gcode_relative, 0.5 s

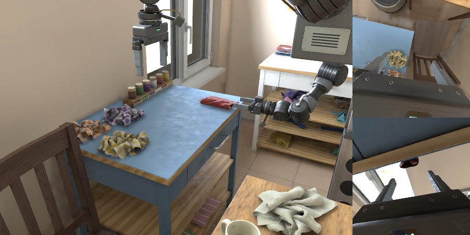R 408 -217 805, 100 1 0, -1 100 4, 84. L 468 427 1137, 0 0 -100, 0 100 0, 110. Base. Camera -41 1144 1385, 46 -78 -43, -86 -51 -1

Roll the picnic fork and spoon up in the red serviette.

T1 G91 G1 X58.4 Y3.4 Z1.5 A-3.5 B0.1 C-3.0 S84.1
